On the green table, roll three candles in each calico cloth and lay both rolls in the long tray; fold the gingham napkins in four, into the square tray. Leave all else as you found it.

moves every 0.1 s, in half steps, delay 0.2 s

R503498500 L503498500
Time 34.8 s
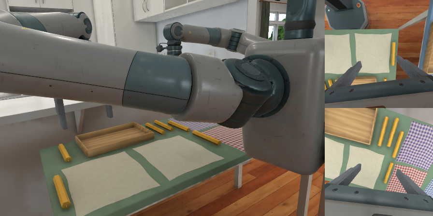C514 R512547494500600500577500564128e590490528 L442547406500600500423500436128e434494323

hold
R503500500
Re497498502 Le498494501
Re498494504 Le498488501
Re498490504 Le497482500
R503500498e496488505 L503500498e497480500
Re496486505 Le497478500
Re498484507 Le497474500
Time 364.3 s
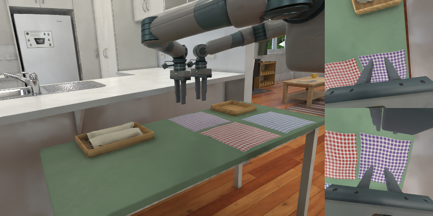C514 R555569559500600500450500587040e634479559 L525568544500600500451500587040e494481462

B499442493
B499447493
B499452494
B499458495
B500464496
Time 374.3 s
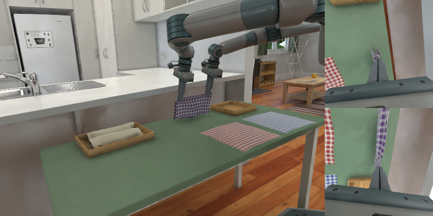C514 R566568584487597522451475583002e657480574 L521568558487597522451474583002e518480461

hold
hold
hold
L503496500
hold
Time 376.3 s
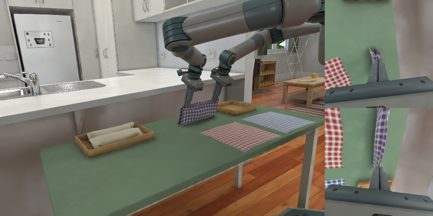C514 R574575570481593533453462580002e661482577 L530575544481593532453463580002e515486447

R522532466505500504500 L520532467505500504500
R522534466505500504500 L522534466505500504500
R522534466505500504500 L522534466505500504500
R523536468507500502500 L522534466505500504500
R522538466507500502500 L519536466505500504500
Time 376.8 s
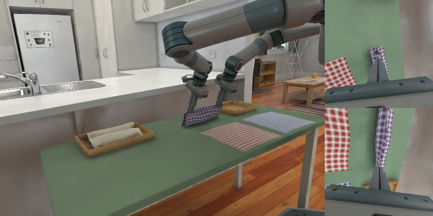C514 R578582563479591536454458578002e661488576 L534582537479591536454459579002e514491441

R522538466 L522538463505500504500e503524480
R524540462504500502500 L522540463505500504500
R526542461505500504500 L526540461
R526542461e494534485 L525540459504500502500
R524538465 L522536463504500502500
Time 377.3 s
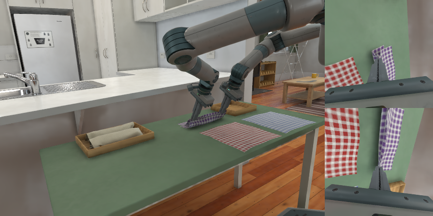C514 R582591556477589539454455577002e661495573 L538590530477589539455455577002e515496436

R520530470503500500500 L519530468
R518522477 L515522476
R512514483 L511514482
R509506488 L510506487
R508504491 L507502490
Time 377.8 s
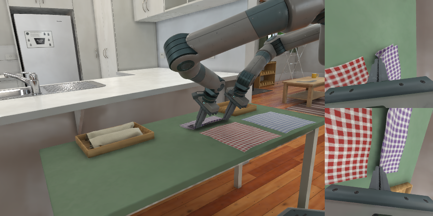C514 R585597550476588541455453576002e660500571 L541597524476588540455453576002e516500432

hold
R505500496
L502500499
hold
hold
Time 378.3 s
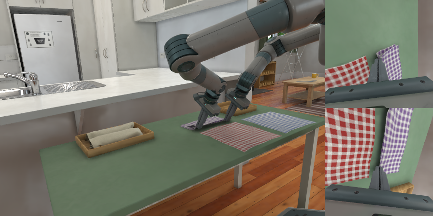C514 R586598549476588541455453576002e660500571 L542597523476588540455453576002e516501432

hold
R502498499500502503510 L502496499501500502510
R503496498500502503518 L502496499501500502518
R505494496 L503496498
R505492494498500501503 L505494496500500500503
R509486488497500500500 L510486490497500500500
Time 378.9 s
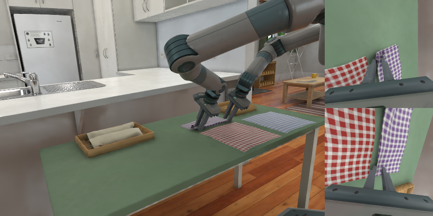C514 R586598548476588541456453576020e660501571 L542597523476588541456453576020e516501431

R511478482496500498500 L514480482496500498500
R514474479495500496500 L516474478493500498500
R515474476492500496500 L515474476492500496500
R511482484 L512480483
R508490491
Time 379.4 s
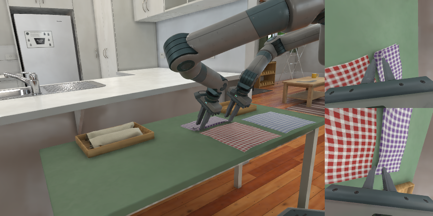C514 R588594546477589538455455577023e661499572 L544594520477589538455455577023e515499430

hold
hold
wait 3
R500498500 L501498502
hold
hold
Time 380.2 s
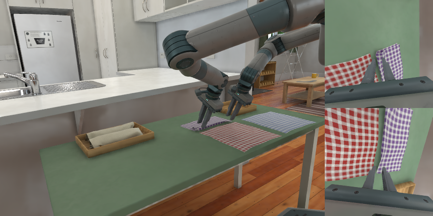C514 R589593544478590536455457578023e661498572 L545593518478590537455457578023e515498430

hold
hold
R502496499499504498500 L501494504499504498500
R502494496496508498503 L499492508496508498503
R500488493492514496500 L496488518490514497500
R499484488486520495500 L495484526486520495503
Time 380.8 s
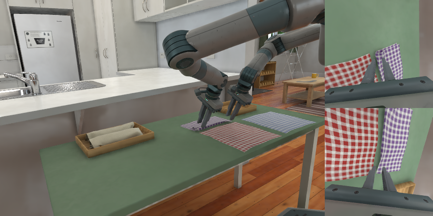C514 R589593544479591536456458579025e661498572 L544592519479591536456458579024e515497430

R498480487484526495500 L493480538484526495500
R498478484482532493503e487496492 L491478542482532493500e497454552
R496478481481536492500e484498489 L492478546481536492500
R493478480481538492500e483500488 L491478549481538492503
R492484483482540493500e485506486 L493480548482538493500
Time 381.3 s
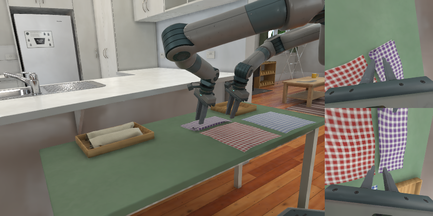C514 R588590542488595530468468589029e660498571 L543590525488595530468468589027e514492436

R491488484484540495500 L496484548486538495500
R489492486486540498500 L499488546488538497500
R486496485487538500503 L502494543487540500500
R482498486487540500500 L505496544487540500500
R479500488488540501500 L508498544487542502500
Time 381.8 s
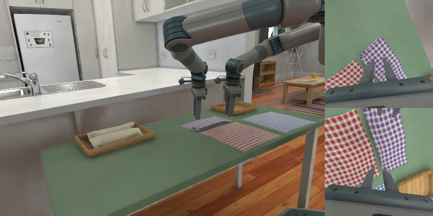C514 R585587538499598519496481598029e656499568 L541587536499598519496481598030e515484451

R476500488488542501500 L509498546488542501500
R474502489488544504500 L510500547490544503500
R473502488488544504500 L512500546490544503500
R473502488490544503500 L514500542490544503500
R473502490492544503500 L516500538491544504500
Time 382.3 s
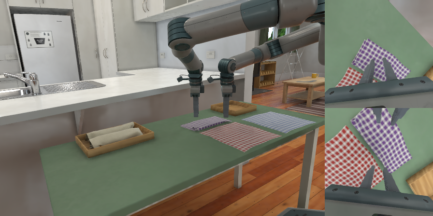C514 R580588536503599510526490596032e654504565 L543588545503599510526489596030e520484464

R474502492494542505500e483510480 L514502532494544505500e526502555
R472502493495542504500 L516504528495544504500e526500548
R474504495496544505500 L516506525496544505500
R472510496496546505500 L518508524496544505500
R470512497496546505500 L517510522496546505500
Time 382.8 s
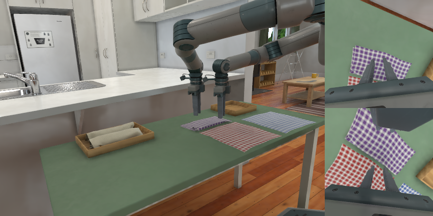C514 R574589534503600504555495584032e650506561 L545588553503600504555495583030e525484475

R469514498496546505500 L518512521498546504500
R470514500498544504500 L517514520498544504500
R471512502498542504500 L518514517497540502500
R474512499498536504500 L515512516497536502500
R481510502500528503500 L511508512498528501500
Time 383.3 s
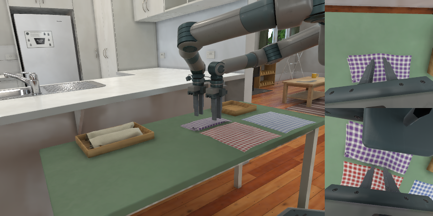C514 R567592534501600501579498562032e647510556 L548592557501600501578499562030e530486482

R487506500498520501500 L509504508500520503500
L507502502
hold
L504498499500502500500
R503498500
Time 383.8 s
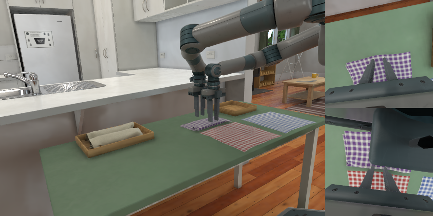C514 R564593534501600500586499550032e646511553 L550593559500600500586500551030e532488484

hold
hold
R503506500501498502500 L500508497500496500500
R503516500501494502500 L498516494500494500500
R503524500501492502500 L497526492500492500500
R503526500501490502500 L495528494500492500500
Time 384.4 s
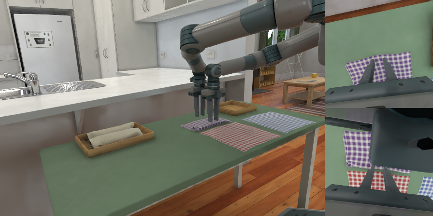C514 R564594534500600500586500551032e646512553 L550594559500600500586500552030e532489484

R503522500 L496524495
R503518500 L499516498501496502500e509510508
L502510499
R502508499 L503506500
hold
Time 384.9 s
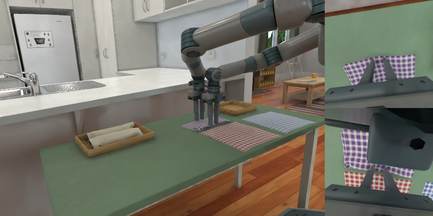C514 R564599535500600501584500555032e646514551 L549599558500600500584500555030e533491484

L502500499
hold
R504498499
hold
hold
hold
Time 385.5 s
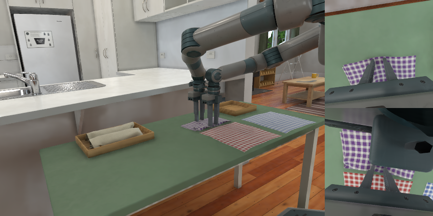C514 R564600535500600501584500555032e646514551 L549600558500600500584500555030e533491484

hold
R503502500 L502502499
R503504500 L502504499
R502506499 L504506499
R502506499500500500492 L504504499500500500495
L504506499
R503504500500500500503
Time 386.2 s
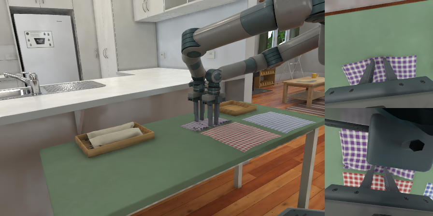C514 R564600535500600501584500555032e646514551 L549600558500600500584500555030e533492484

L502504499
R503504500500500500492 L502504499500500500495
hold
R504504499500500500490
hold
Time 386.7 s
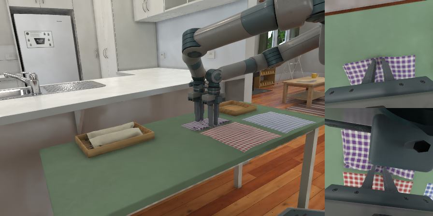C514 R564600535499600500584500555020e646515551 L549600558500600500584500555021e534492485

R504504499500500500509
hold
L502502499
hold
R503504500500500500493 L502502499500500500494
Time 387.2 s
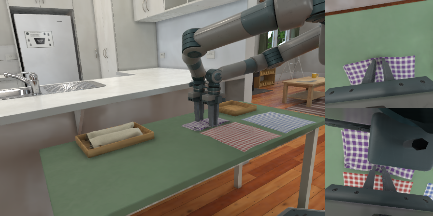C514 R564600535499600500584501555022e646515551 L549600558500600500584500555021e534492485

hold
L503504498
hold
R503502500500500500495 L503504498500500500495
R503504500
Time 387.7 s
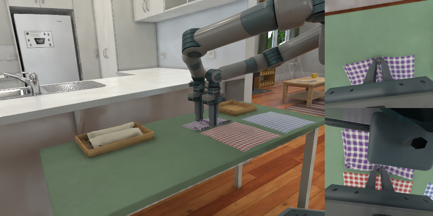C514 R564600535499600500584501555015e646515551 L549600558500600500584500555015e534492485

hold
hold
R504504499502500499496 L502504499500500500496
hold
R503504500500500500503 L502504499500500500504
R503504500
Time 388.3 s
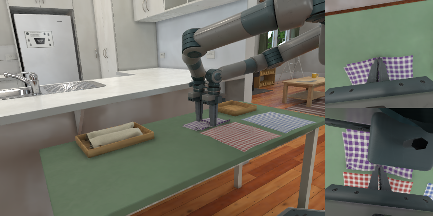C514 R564600534499600501584500555005e646515551 L549600558500600500584500555004e534492485

R503504500500500500495 L503504498500500500495
hold
hold
hold
hold
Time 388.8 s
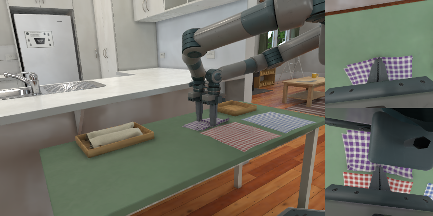C514 R564600535499600501584500555002e646515551 L549600558500600500584500555002e534492485

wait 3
R504490499 L502490499
R504478499499500498500 L502478499
R504464499 L502464499
R504458499 L503456498
R503456498 L505456496498500501500
R503458498 L504458499
